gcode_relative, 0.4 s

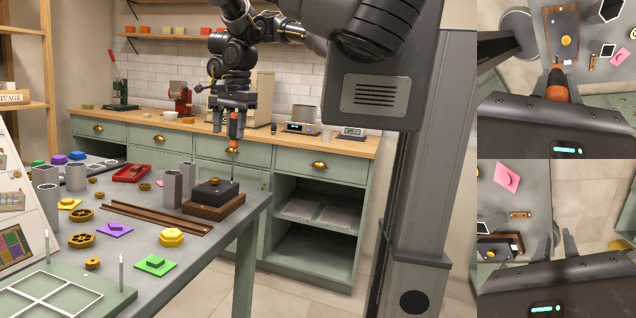R 471 -330 183, 0 0 -100, 0 -100 0, 24. L 358 -102 216, 0 0 -100, 86 -52 0, 29. Base. Camera 149 869 388, 19 -95 -24, -97 -21 7

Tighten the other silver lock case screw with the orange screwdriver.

T2 G91 G1 X0.7 Y-0.6 Z-1.1 A0.0 B0.1 C-49.1 S0.2
